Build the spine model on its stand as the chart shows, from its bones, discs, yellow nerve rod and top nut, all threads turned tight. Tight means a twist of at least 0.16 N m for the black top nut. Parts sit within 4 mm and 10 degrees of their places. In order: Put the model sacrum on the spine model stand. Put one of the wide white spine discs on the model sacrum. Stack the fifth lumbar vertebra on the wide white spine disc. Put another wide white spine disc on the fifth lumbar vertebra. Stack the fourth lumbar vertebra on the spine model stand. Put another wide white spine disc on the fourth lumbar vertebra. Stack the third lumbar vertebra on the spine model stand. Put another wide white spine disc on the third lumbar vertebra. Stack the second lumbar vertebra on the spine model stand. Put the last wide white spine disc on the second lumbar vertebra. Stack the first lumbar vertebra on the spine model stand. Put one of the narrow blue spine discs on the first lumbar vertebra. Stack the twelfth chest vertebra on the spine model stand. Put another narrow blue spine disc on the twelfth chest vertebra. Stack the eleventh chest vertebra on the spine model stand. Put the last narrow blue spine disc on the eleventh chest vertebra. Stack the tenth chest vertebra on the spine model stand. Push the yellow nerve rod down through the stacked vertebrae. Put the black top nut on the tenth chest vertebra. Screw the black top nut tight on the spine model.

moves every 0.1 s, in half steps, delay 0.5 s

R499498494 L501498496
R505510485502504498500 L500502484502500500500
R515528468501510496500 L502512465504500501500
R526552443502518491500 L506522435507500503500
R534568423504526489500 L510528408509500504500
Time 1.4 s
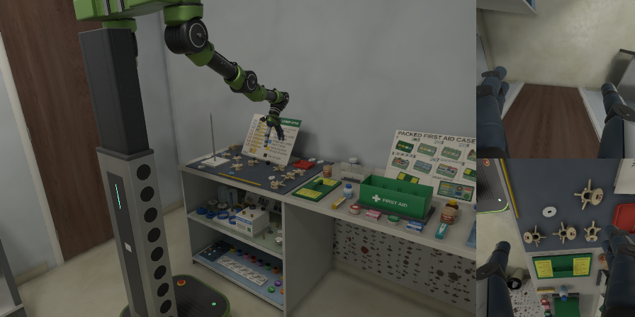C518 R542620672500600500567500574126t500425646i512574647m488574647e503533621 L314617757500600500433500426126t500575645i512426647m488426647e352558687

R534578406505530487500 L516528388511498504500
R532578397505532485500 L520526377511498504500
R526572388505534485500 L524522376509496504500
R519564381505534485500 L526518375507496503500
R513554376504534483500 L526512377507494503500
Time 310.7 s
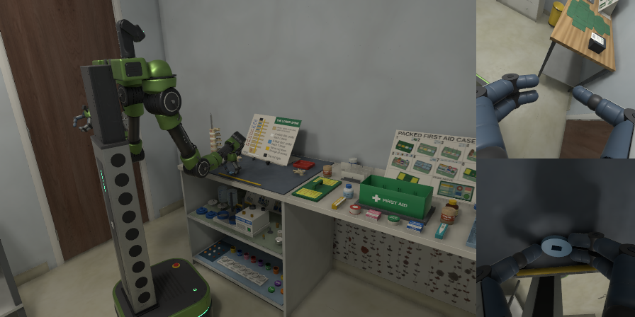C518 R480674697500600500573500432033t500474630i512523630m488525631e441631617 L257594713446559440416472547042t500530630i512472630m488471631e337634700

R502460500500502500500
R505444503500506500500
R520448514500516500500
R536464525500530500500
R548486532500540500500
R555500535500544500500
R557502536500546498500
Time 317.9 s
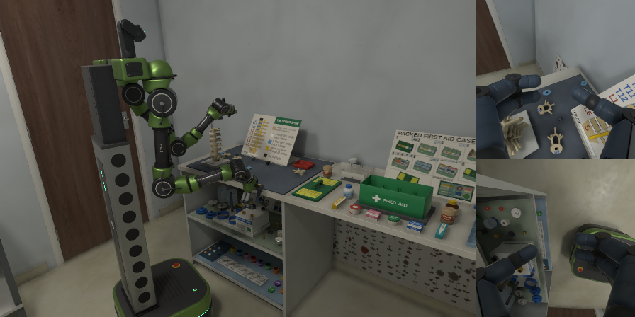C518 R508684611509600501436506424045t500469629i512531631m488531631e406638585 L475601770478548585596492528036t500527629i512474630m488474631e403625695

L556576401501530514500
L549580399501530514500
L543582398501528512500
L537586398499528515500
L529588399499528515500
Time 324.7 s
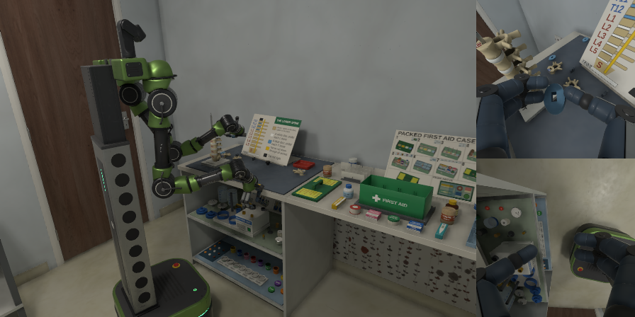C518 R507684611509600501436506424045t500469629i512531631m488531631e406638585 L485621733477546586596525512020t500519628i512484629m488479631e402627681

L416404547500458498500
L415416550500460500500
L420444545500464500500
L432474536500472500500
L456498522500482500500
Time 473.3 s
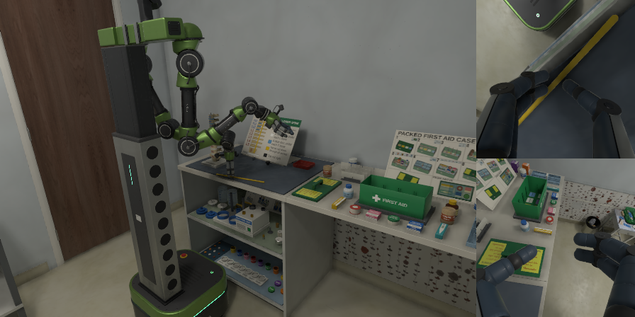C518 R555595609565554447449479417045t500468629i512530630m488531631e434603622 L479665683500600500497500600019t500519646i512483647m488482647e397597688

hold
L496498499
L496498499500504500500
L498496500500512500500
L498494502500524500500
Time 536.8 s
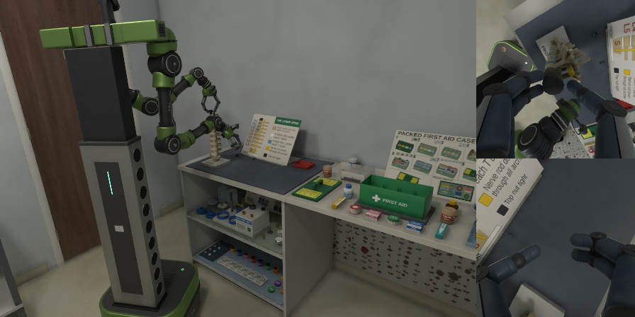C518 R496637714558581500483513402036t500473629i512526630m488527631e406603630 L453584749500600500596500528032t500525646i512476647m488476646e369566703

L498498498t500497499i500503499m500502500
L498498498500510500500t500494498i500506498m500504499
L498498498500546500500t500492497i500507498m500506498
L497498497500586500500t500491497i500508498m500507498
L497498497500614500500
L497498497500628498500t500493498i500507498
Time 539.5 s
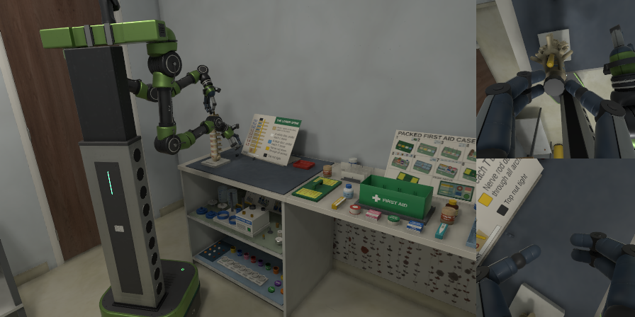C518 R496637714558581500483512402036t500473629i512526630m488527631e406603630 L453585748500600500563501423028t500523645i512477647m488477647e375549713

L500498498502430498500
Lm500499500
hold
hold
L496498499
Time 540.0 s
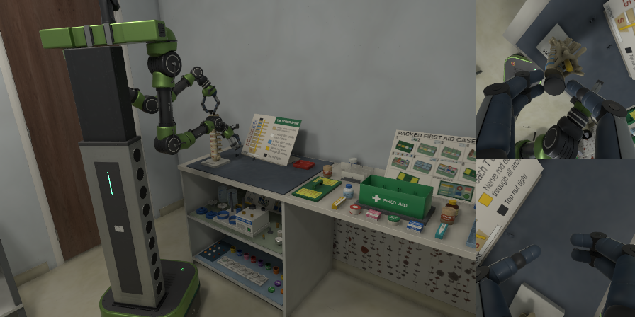C518 R495637714558581500483512402036t500473629i512526630m488527631e406603630 L453585748499600500600501498031t500524645i512476647m488477647e370564706

hold
hold
Lt500496500i500506500m500505500
L498498498500502500500
Lt500496501m500505500
L498498498500504500500t500500501i500502499m500501500
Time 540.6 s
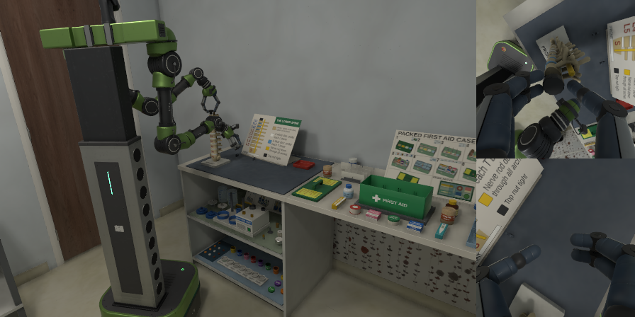C518 R496637714558581500483512402036t500473629i512526630m488527631e406603630 L453585749500600500596500529032t500525645i512476647m488476647e369566703

Lt500498499i500504498m500503499
L498498498500510500500t500494497i500507497m500505498
L498498498500546500500t500493497m500506498
L497498497500586500500t500493498i500508498m500507498
L497498497500614500500t500493498i500508498
L497496497500628498500t500492498i500509498m500507498
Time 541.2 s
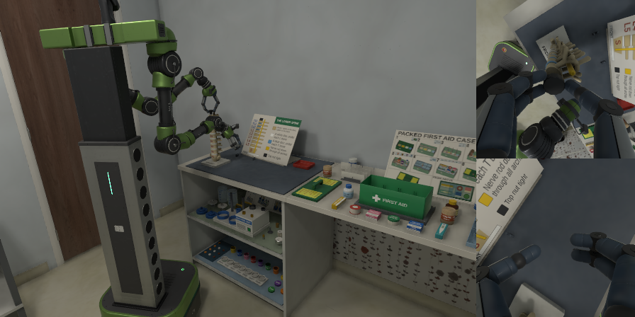C518 R495637714558581500483513402036t500473629i512526630m488527631e406603630 L453584748500600500596500527025t500521646i512479647m488479647e369566703

L497496497500632498500
L497496497498634498500
L497498497498634498500
L497496497498626498500
L497496497498590498500
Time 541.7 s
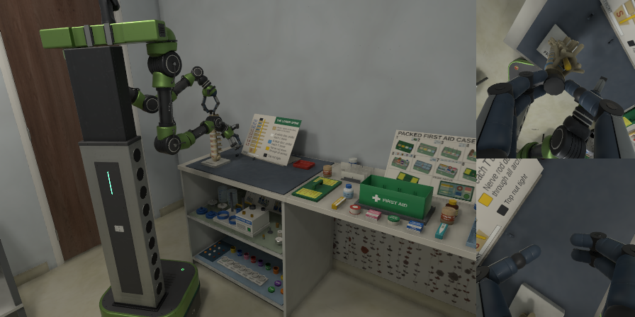C518 R496637714558581500483513402036t500473629i512526630m488527631e406603630 L453585748499600500599501489022t500520645i512481646m488481646e370563706

L497496497498550498500
hold
hold
hold
hold
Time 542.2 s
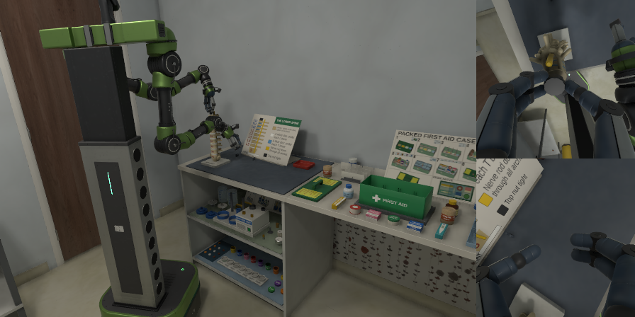C518 R495637714558581500483513402036t500473629i512526630m488527631e406603630 L453585748500600501549501413022t500520645i512482647m488481646e375547714

Lt500496499i500504499m500503499
L497498497500492500500t500501500i500501500m500501500
L498498498500454500500t500502500i500499500m500498500
L500498498500414500500t500503500i500497500m500497500
L498498498500384500500t500503500i500496500m500497500
L497498497500370500500
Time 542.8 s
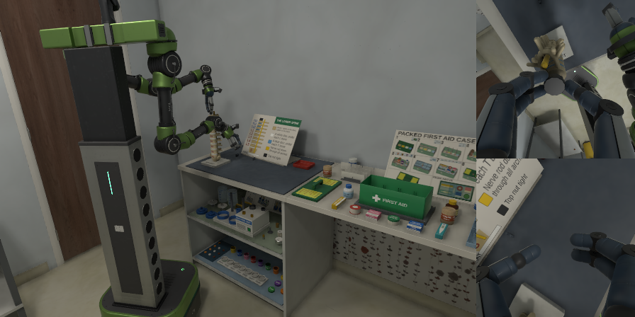C518 R495637714558581500483512402036t500473629i512526630m488527631e406603630 L453585748500600500529500404022t500520645i512481647m488481646e377541715

L497498497500366498500t500501500i500497500
L497498497500366498500m500499500
L498498498500366498500
L500498498502372498500t500501500m500499500
L500498498502408498500
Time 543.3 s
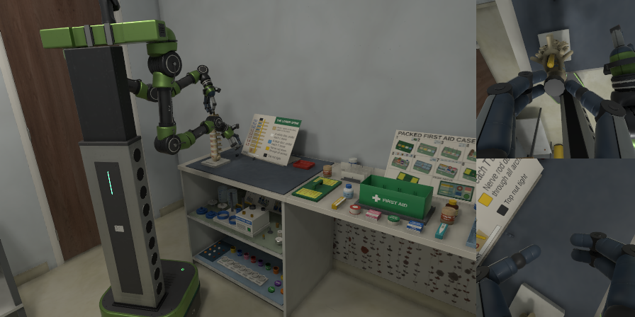C518 R496637714558581500483512402036t500473629i512526630m488527631e406603630 L453585748500600500563501422028t500523645i512479647m488478647e374551713

hold
hold
hold
hold
L498498498
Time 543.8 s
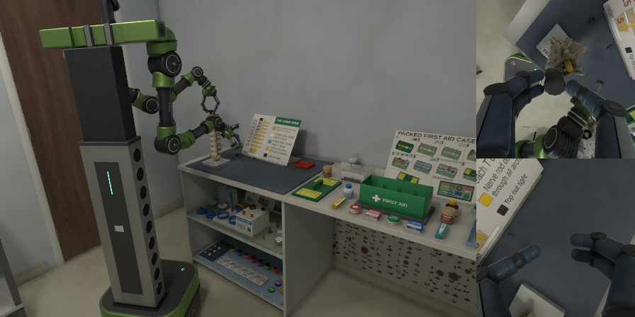C518 R496637714558581500483512402036t500473629i512526630m488527631e406603630 L453585748499600499600501507031t500524645i512476647m488477647e369564705

Lt500495500i500506500m500505500
hold
L498498498500502500500t500495500i500506500m500505500
Lt500499500i500502499m500501500
L498498498500504500500t500497499i500504498m500503499
L498498498500504500500t500493497i500507497m500506498
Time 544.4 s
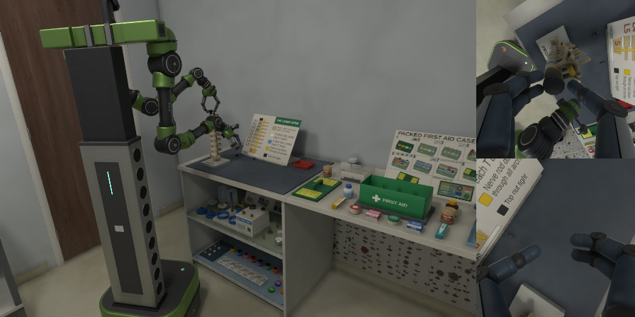C518 R496637714558581500483512402036t500473629i512526630m488527631e406603630 L453585749500600500596500529032t500525645i512476647m488476647e369566703

L498498498500526500500t500492496i500508497m500507497
L497498497500566500500t500491497i500509497m500508497
L497498497500602500500t500495499i500507499m500505499
L497496497500624498500
L497496497500630498500t500494498i500507498m500505498
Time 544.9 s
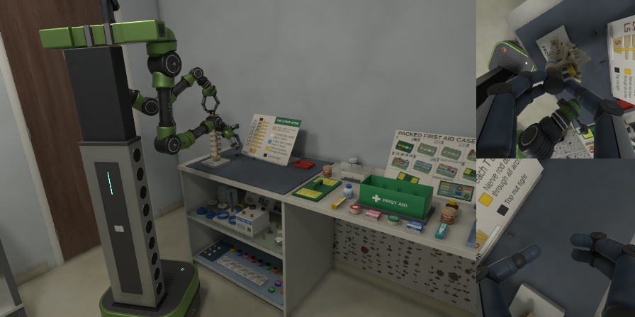C518 R495637714558581500483513402036t500473629i512526630m488527631e406603630 L453585748500600500596500527024t500521645i512479647m488479647e369566703

L497498497500632498500t500492497i500508497m500506498
L497498497498634498500m500507498
L496498499498634498500
L495496497498610498500t500492498
L497496497498570498500m500506498
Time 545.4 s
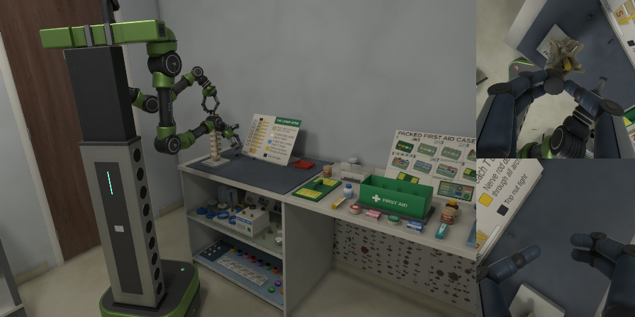C518 R496637714558581500483513402036t500473629i512526630m488527631e406603630 L453585748499600500598501480022t500520645i512480647m488481646e370562707

hold
hold
hold
hold
Lt500494498i500505499m500505499
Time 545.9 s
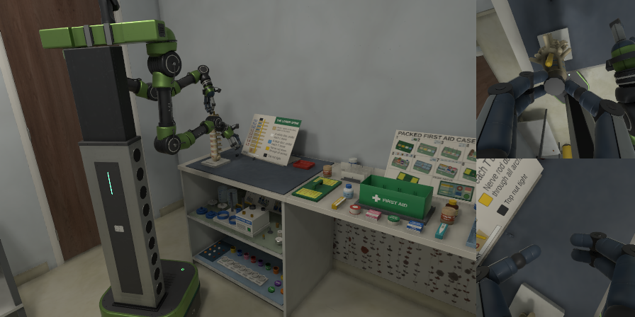C518 R495637714558581500483513402036t500473629i512526630m488527631e406603630 L453585748500600501542501409021t500520644i512481646m488481646e376545714

L498498498500490500500t500498500i500502500m500502500
L498498498500454500500t500501500i500499500m500499500
L500498500500412502500t500502500i500498500m500498500
L500500498500382502500t500503500i500497500m500497500
L498498498500370500500i500497500
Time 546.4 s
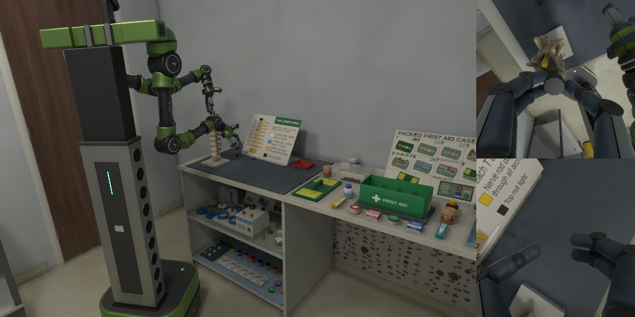C518 R495637714558581500483512402036t500473629i512526630m488527631e406603630 L453585748500600500529500404022t500520645i512481646m488481646e377541715

L497498497500366498500
L497498497502366498500
L498498498502366498500t500501500i500499500m500499500
L498498498502374498500
L500496498502408498500t500501500i500499500
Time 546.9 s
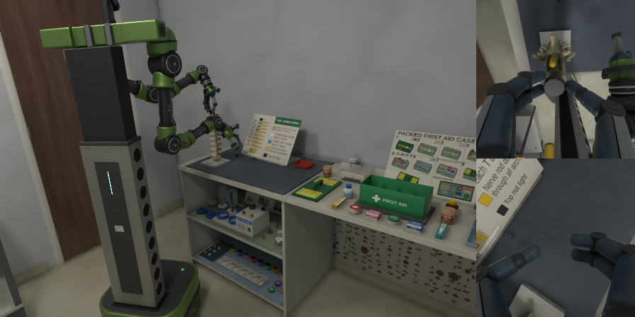C518 R496637714558581500483512402036t500473629i512526630m488527631e406603630 L453585748499600500570501429027t500523645i512478647m488478647e374550713

Lt500501500
hold
hold
L496500499
hold
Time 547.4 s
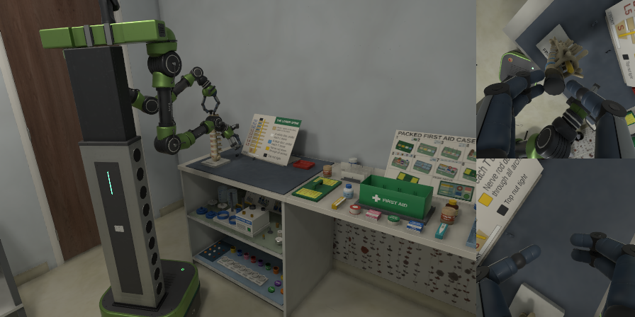C518 R495637714558581500483513402036t500473629i512526630m488527631e406603630 L453585748499600500600501507030t500524645i512477647m488477647e369564705

hold
Lt500496500i500505500m500505500
L498498498500502500500
Lt500495500i500505500m500505500
L498498498500504500500t500499500i500501500m500501500
Lt500497499i500503499m500504499
L498498498500512500500t500494498i500506498m500506498
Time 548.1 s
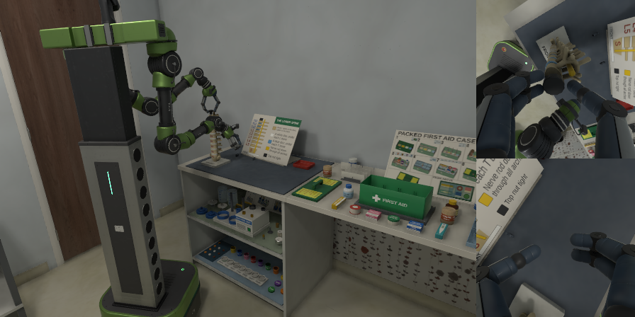C518 R496637714558581500483513402036t500473629i512526630m488527631e406603630 L453585749500600500596500529031t500525645i512476647m488477647e369566703

L498498498500546500500t500493497i500507497m500507497
L497498497500586500500t500492497i500508497m500508497
L497498497500614498500i500508498
L497496497500628498500t500492498m500508498
L497496497500632498500
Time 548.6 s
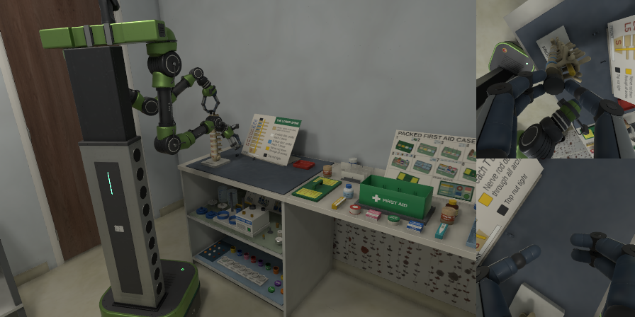C518 R495637714558581500483513402036t500473629i512526630m488527631e406603630 L453585748500600500596500527024t500521645i512479647m488480647e370566703

L497496497498634498500
L498496498498634498500m500507498
L497496497498626498500
L497496497498590498500
L497496497498550498500
